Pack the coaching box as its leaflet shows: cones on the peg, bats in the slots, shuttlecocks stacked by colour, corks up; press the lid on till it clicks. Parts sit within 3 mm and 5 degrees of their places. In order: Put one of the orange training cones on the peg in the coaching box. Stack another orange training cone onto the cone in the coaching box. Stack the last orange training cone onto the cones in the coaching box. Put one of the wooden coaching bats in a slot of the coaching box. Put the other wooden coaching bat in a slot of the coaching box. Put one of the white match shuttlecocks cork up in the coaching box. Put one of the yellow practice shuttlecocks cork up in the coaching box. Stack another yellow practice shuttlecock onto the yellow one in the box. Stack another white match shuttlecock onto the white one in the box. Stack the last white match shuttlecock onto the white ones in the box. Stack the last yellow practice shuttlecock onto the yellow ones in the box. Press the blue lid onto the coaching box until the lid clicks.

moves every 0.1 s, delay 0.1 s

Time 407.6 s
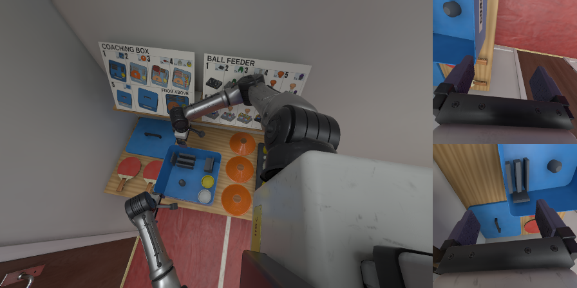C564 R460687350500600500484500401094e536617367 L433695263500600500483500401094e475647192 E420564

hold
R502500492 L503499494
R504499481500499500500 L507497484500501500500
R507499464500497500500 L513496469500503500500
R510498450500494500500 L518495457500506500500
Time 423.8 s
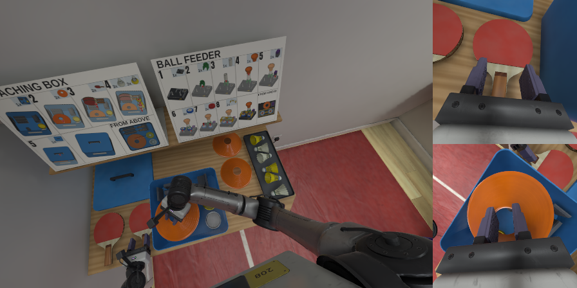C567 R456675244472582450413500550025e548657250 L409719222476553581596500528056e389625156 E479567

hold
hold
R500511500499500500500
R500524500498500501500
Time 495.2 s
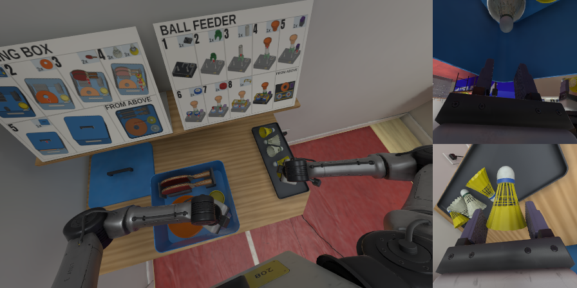C567 R579681293517597518470522407063e641596276 L508671245541590485544495590036e408631236 E479567

R468488491485532520500 L491478514508474484500
R468487492483532518500 L491478515506474482500
R468487492481531516500e498498505 L491478515505474479500
R468486492479530515500 L491477515504476477500
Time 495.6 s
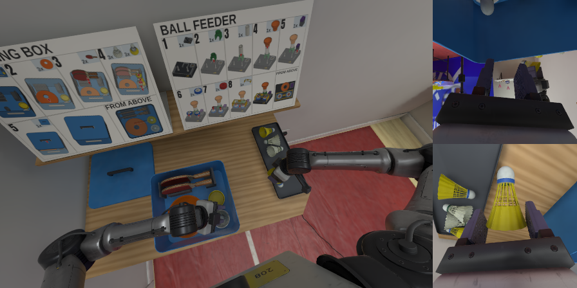C567 R565676289490599495428489432063e642594277 L504661251561578514504480598036e398633220 E479567

R468486492477530513500 L491476515503478476500
R468486492475529511500 L492476516502479474500
R468486492473528509500 L494475516501481472500
R469485492471527507500 L496475516500485472500
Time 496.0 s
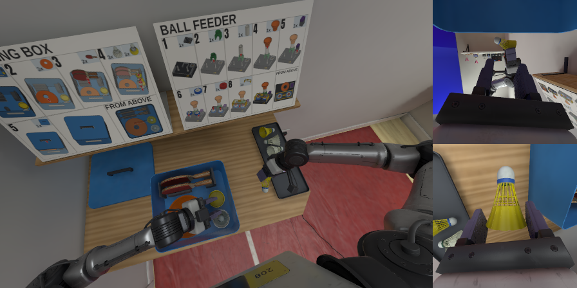C567 R552669286465589473412458478063e640595279 L500650257575553540465481592036e394636201 E479567

R470484493470525506500 L498476517500488475500
R470484493468523505500 L499479517500492482500
R470484492467521504500 L500483514501495490500
R469483493466518503500 L500490508501498496500
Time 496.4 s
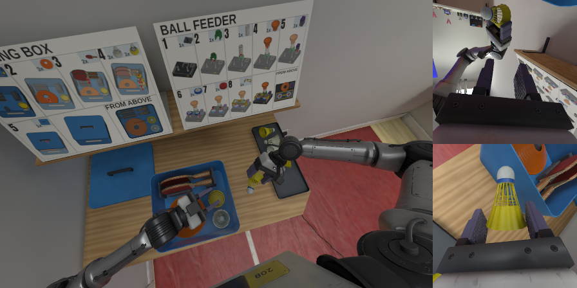C567 R538663282444568454417454532063e637601280 L499640264580525554445498583036e396639192 E479567

R469483493465516502500
R466482492467513501500 L500500500
R465482492472509500500e481519509
R469485494482505500500
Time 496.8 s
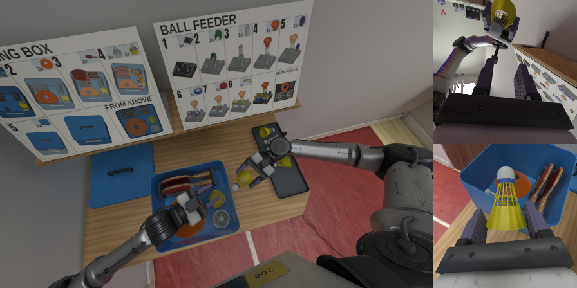C567 R525655279429540442431479569063e631609282 L499637266580522555443499582036e397640192 E479567

R477488496492503500500
R488493496497501500500
hold
R500500500
